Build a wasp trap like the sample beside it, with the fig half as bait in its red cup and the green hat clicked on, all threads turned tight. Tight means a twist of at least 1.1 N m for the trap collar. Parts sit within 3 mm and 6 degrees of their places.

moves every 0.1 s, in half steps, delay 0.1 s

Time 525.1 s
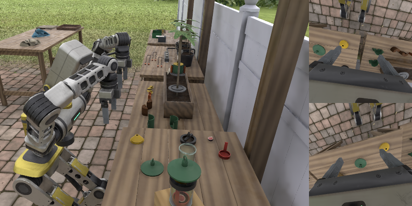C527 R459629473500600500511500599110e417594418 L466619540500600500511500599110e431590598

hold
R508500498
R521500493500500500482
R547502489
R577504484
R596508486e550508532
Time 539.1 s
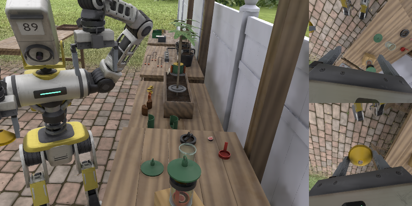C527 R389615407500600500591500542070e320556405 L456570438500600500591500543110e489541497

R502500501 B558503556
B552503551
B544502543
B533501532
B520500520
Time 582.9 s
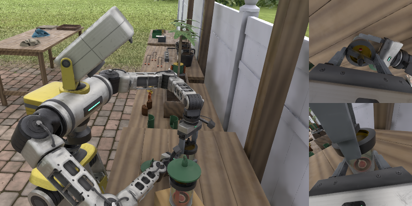C527 R544675466566525571573500432071e470646368 L541661464500600500428500431081e522611533

L500502500500536500500
hold
hold
L500500500500496500500
L500500500500476500500
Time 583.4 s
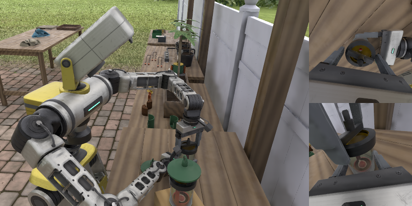C527 R544675466566525571574500432071e470646368 L541662464500600500414500449094e522611533

L500500500500450500500e500496500
L500498500500424500500
L500498500500406500500
L500500500502398500500
L500502500502396500500e502498496
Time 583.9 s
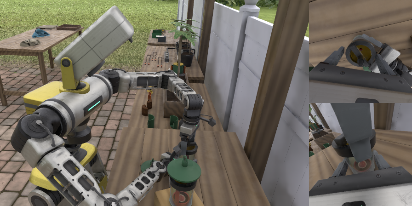C527 R544675466566525571574500432071e470646368 L541661464500600500462500407094e522611533

L500502500500396500500
L500498500500398500500
L500498500500398500500
L500500500502396500500
L500502500502396500500
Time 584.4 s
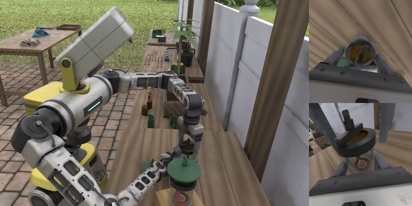C527 R544675466566525571574500432071e470646368 L542661464499600500557500418094e522612533

L500500500500396498500
L500500500500396498500e500496500
L500500500500396500500
L500500500500398500500
L500500500500398500500
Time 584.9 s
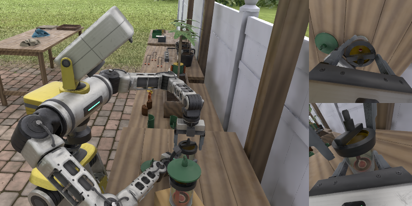C527 R544675466566525571574500432071e470646368 L542662464500600500600500503094e522613533

L500500500500396500500
L500500500500396500500
L500500500500396500500e500500500
L500500500500396500500
L500500500500398500500
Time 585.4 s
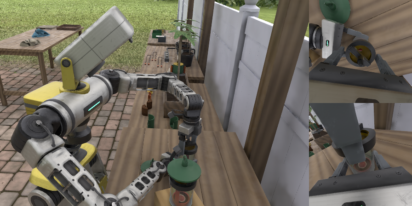C527 R544675466566525571574500432071e470646368 L542662464500600500560500580094e522614533

L500500500500398500500
L500500500500396500500
L500500500500396500500e500500500
L500500500500396500500
L502500500500400500500
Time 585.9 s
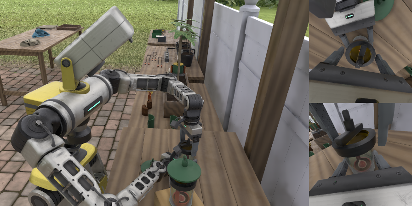C527 R544675466566525571574500432071e470646368 L541662464500600500457500590094e521615533

L500500500500416500500
L500500500500438500500
L500500500500466500500
hold
hold
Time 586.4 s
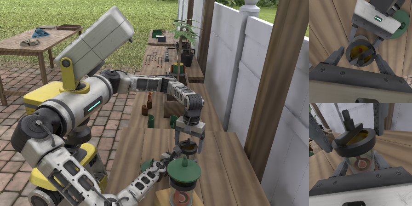C527 R544675466566525571574500432071e470646368 L542662464500600500414500551094e521617532

L498500500500502500460
L498500500500500500460
L500500500500500500460
L500500500500500500490
L500500500500500500490
L500500500500500500490
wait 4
L500502500500526500500
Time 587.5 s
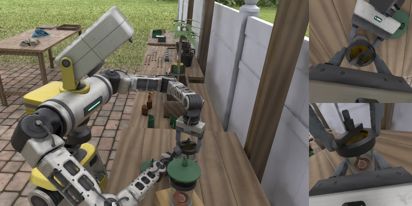C527 R544675466566525571574500432071e470646368 L542662464500600500414500552081e521617532

L500502500500554500500
L500502500500580500500e502490500
L500504500500600500500
L500504500500608500500
L500504500500610500500
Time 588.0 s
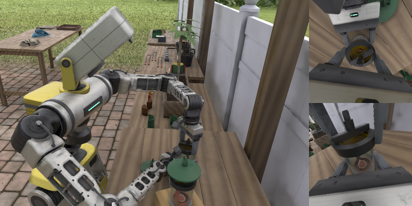C527 R544675466566525571573500432071e470646368 L541662464500600500466500594081e521615533

L500506500500610500500
L500506500500610500500
L500506500500610500500e500494502
L500506500500610502500
L500508500500610502500
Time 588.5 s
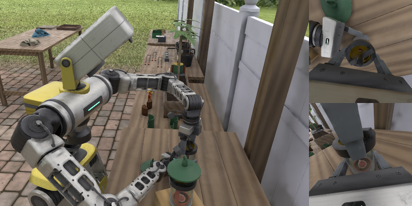C527 R544675466566525571573500432071e470646368 L541662464500600500565500576081e521614533

L500508500500610500500
L500508500500608500500e500496502
L500508500500608502500e500494504
L500510500500610502500e500496502
L500510500500610502500
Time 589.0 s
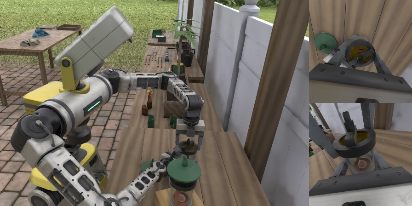C527 R544675466566525571573500432071e470646368 L542662464500600500599500483081e522613533

L500510500500610502500
L500510500500610502500
L500512500500610502500
L500512500500606502500
L500512500500586500500e500496502
